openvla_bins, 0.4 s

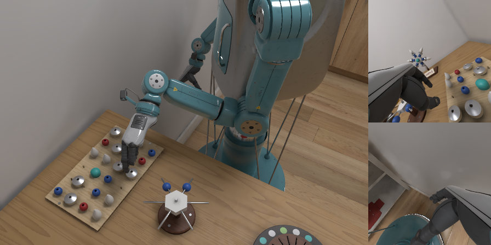R 27 -115 1502, 24 97 -5, -81 23 54, 96, tips 15 -12 123, 21 106 124, 4 106 125. L -143 110 905, -15 89 43, 19 -40 90, 17, tips 15 -24 124, 16 -69 125, 6 -44 74. Base. Camera 1598, 0 -67 -74

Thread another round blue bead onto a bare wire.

128 128 128 128 128 128 255 128 128 128 128 128 128 128 128 128 111 125 136 153 78 146 46 128 128 128 128 128 128 128 128 128 128 128 128
